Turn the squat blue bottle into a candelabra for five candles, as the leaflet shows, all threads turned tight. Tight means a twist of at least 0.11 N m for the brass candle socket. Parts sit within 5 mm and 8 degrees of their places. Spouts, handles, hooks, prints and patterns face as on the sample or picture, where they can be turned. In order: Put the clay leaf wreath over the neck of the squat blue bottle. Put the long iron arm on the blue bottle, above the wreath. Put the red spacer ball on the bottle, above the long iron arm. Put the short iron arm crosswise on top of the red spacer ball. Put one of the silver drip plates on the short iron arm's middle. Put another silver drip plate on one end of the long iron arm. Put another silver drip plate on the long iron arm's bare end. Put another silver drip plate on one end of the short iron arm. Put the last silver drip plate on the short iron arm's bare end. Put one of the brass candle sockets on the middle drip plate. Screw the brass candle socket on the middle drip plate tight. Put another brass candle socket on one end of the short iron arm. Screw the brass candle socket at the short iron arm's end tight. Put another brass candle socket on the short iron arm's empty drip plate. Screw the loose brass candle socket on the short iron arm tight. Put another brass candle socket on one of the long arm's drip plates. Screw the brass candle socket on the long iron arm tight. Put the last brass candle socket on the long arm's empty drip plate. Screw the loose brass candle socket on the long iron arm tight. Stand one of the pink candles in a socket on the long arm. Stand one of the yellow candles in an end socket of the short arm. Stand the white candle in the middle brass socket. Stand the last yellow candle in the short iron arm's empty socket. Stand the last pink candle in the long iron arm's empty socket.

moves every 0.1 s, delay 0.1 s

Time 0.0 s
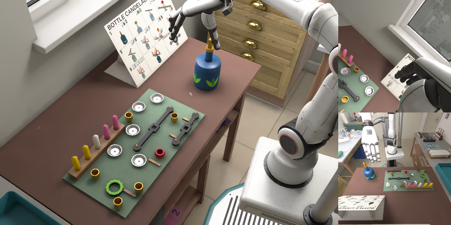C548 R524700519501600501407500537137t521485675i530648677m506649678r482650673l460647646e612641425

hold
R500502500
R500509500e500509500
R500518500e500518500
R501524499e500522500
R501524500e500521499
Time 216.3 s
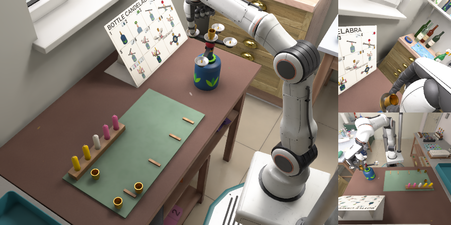C548 R525715561500600500529500596011t518542677i525585678m509563600r486559589l469558580e589668452

Rt501498499i498504500
Rt500496499i500505500
Rt496498500i504503500
Rt489501500i511500500
Rt483506500i515495500
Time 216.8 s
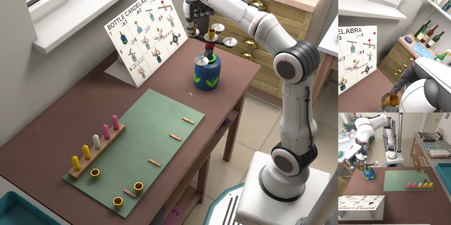C548 R525715561500600500529500596018t520538677i524591678m509563600r486559589l469558580e589668452

Rt484509500i514491500
Rt492510500i507491500
Rt503512499i498489498
Rt511515498i493485496
Rt513515498i493486495
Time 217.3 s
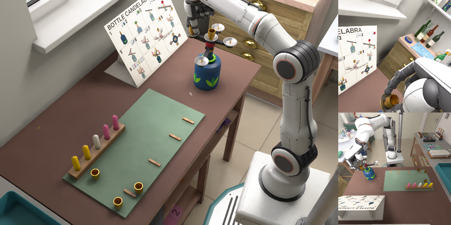C548 R525715561500600500529500596001t502549677i540580678m509563600r486559589l469558580e589668452

Rt514509499i495490496
Rt514509499i494491496
Rt515510498i493491496
Rt515511497i493490495
Rt515513496i493489495
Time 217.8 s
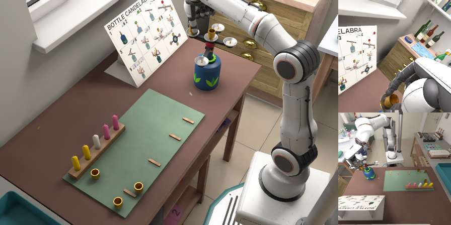C548 R525715561500600500529500596004t507547677i535581678m509563600r486559589l469558580e589668452

Rt515514496i493488495
Rt514516495i494487495
Rt512517495i496486495
R500499499
Rt501499499i498503500
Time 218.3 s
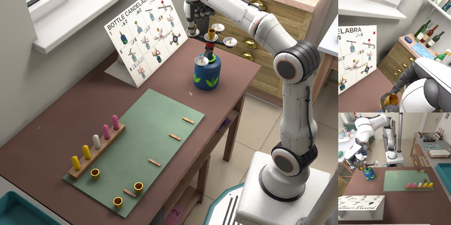C548 R525715561500600500529500596011t520542677i523585678m509563600r486559589l469558580e589668452

Rt500496499i500506500
Rt498496499i502505500
Rt492499500i508502500
Rt485504500i514497500
Rt483509500i516492500
